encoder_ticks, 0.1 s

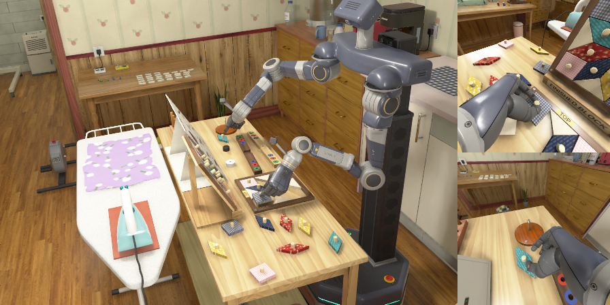R joints 58 78 -111 86 -141 97 -3, 485 -475 62, 46 -34 -82, -60 -80 0, 13, tips 14 27 124, 15 67 125, 7 44 74, -10 40 66, -21 39 59. L joints 8 8 -28 107 -24 -76 96, 522 140 61, 51 -38 -77, -47 -87 12, 2, tips 15 -34 124, 16 -57 125, 7 -45 62, -10 -43 56, -22 -42 51. Torso joints 565. Base. Camera 1001 1509 1010, -22 -86 -47, -96 29 -7
2708,2940,782,3025,443,3155,2010,13,14,27,124,15,67,125,7,44,74,-10,40,66,-21,39,59,2141,2140,1729,3263,1774,1180,3140,2,15,-34,124,16,-57,125,7,-45,62,-10,-43,56,-22,-42,51,565,0,0,2048

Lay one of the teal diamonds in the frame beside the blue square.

2706,2937,782,3009,444,3149,2009,13,14,27,124,15,67,125,7,44,74,-10,40,66,-21,39,59,2141,2140,1729,3264,1774,1180,3140,0,16,-48,120,18,-43,120,7,-45,63,-10,-43,56,-22,-42,51,565,0,0,2048
